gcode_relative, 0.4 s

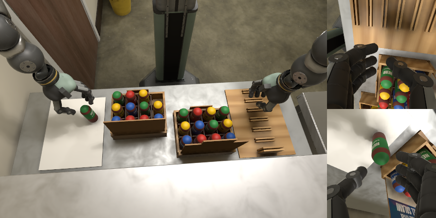R 468 -409 159, 11 18 -98, -70 72 5, 48, tips 0 -34 145, 23 32 147, 0 32 147, -23 32 147. L 500 229 172, -16 0 -99, 99 -2 -16, 15, tips 0 17 145, 23 -15 146, 0 -15 146, -23 -15 146. Base. Camera 767 -141 769, -39 4 -92, 8 100 1

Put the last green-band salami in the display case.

T1 G91 G1 X-1.1 Y1.5 Z-27.1 A-0.3 B0.4 C0.0 S48.0
T2 G91 G1 X0.0 Y0.0 Z0.0 A0.0 B0.0 C0.0 S15.0
